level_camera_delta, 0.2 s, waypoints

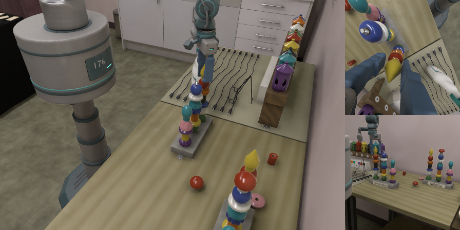R 115 493 865, 0 100 0, -26 1 96, 41. Base. Camera 731, 0 62 78, 100 0 0

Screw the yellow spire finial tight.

R491499495500446501500 B500499500
